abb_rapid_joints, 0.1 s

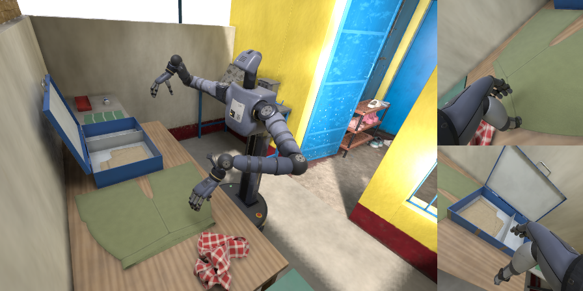R joints 87 73 -48 119 -98 98 -139, 459 -333 356, 0 0 -100, 100 0 0, 96, tips 15 -12 123, 21 106 124, 4 106 125, -13 107 122, -28 104 102. L joints 47 67 -51 106 53 -62 39, 556 358 88, 0 0 -100, -100 -1 0, 58, tips 15 -10 124, 21 -83 125, 4 -85 125, -12 -84 122, -28 -85 109. Torso joints 665. Base. Camera 904 948 806, -49 -70 -52, -84 54 7
T_ROB_R: MoveAbsJ [86.8,72.7,-48.0,118.6,-98.3,97.9,-138.8], vmax, fine, tool0;
T_ROB_R: g_MoveTo 96.0;
T_ROB_R: Set_thumb [14.9,-12.0,123.1];
T_ROB_R: Set_index [21.1,105.6,124.2];
T_ROB_R: Set_middle [3.9,106.3,125.3];
T_ROB_R: Set_ring [-12.6,106.7,121.6];
T_ROB_R: Set_little [-28.2,104.4,102.2];
T_ROB_L: MoveAbsJ [46.5,67.4,-51.1,106.0,52.7,-61.7,38.5], vmax, fine, tool0;
T_ROB_L: g_MoveTo 58.5;
T_ROB_L: Set_thumb [15.4,-10.4,124.5];
T_ROB_L: Set_index [20.9,-83.1,125.1];
T_ROB_L: Set_middle [4.2,-84.8,125.3];
T_ROB_L: Set_ring [-12.3,-83.8,121.5];
T_ROB_L: Set_little [-27.6,-84.8,109.1];
Set_torso [664.9];
Set_base [0.0,0.0,0.0];

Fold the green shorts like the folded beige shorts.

T_ROB_R: MoveAbsJ [86.7,72.8,-48.1,118.7,-98.3,97.8,-138.8], vmax, fine, tool0;
T_ROB_L: MoveAbsJ [45.2,69.5,-53.4,104.0,53.2,-56.4,37.5], vmax, fine, tool0;
T_ROB_L: g_MoveTo 43.6;
T_ROB_L: Set_thumb [15.4,-25.4,123.5];
T_ROB_L: Set_index [20.9,-75.1,125.1];
T_ROB_L: Set_middle [4.2,-79.8,125.3];
T_ROB_L: Set_ring [-12.3,-80.3,121.5];
T_ROB_L: Set_little [-27.7,-82.5,109.3];
Set_torso [665.9];
